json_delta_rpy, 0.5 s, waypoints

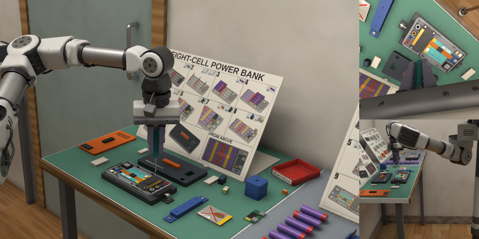R 651 -10 960, 0 0 -100, -90 45 0, 14. Base. Camera 132 -912 1466, 51 77 -38, 84 -53 3

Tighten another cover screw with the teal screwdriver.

{"arm": {"position": {"x": 0.4, "y": 0.2, "z": -7.1}, "rotation": {"roll": -0.1, "pitch": 0.0, "yaw": 0.6}, "grip": 0.00}, "base": {"forward": 0.1, "left": 0.0, "turn_left": 0.0}}
